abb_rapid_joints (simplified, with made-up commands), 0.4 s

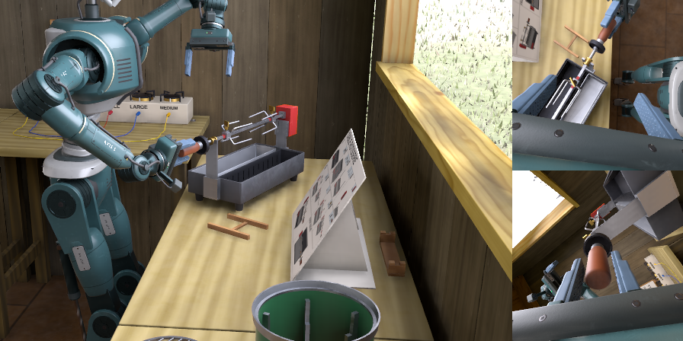R joints 10 91 -61 125 35 42 -50, 326 -209 203, 49 87 -1, -36 19 -91, 39. L joints 125 29 -102 110 -49 59 152, 360 -23 382, -4 -47 -88, -98 18 -5, 110. Torso joints 493. Base. Camera 577 -1903 705, -4 95 -31, 100 5 2
T_ROB_R: MoveAbsJ [9.7,91.2,-60.9,124.6,35.0,42.1,-50.0], v10, fine, tool0;
T_ROB_R: g_MoveTo 39.1;
T_ROB_L: MoveAbsJ [125.2,29.2,-101.8,110.1,-49.5,59.1,152.5], v10, fine, tool0;
T_ROB_L: g_MoveTo 109.9;
Set_torso [493.2];
Set_base [0.0,0.0,0.0];

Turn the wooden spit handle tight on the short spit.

T_ROB_R: MoveAbsJ [10.0,91.2,-61.0,124.5,34.7,42.2,-83.3], v10, fine, tool0;
Set_base [0.1,0.0,0.0];
